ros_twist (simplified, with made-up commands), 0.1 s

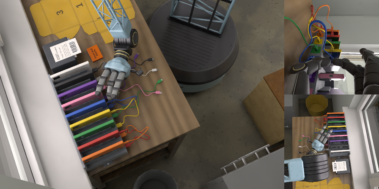R 738 -163 829, 98 18 -3, 4 -4 100, 4, tips 0 -15 159, 30 95 176, 0 12 161, -30 94 176. Camera 1074 108 2052, -31 -13 -94, -38 92 0

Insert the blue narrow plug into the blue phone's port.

twist: {linear: {x: 0.016, y: -0.013, z: 0.009}, angular: {x: 0.00, y: 0.00, z: 0.00}}
gripper: {position: 0.000}
thumb: {thumb_x: 0.000, thumb_y: 0.000, thumb_z: 0.000}
index: {index_x: 0.000, index_y: 0.000, index_z: 0.000}
middle: {middle_x: 0.000, middle_y: 0.000, middle_z: 0.000}
ring: {ring_x: 0.000, ring_y: 0.000, ring_z: 0.000}
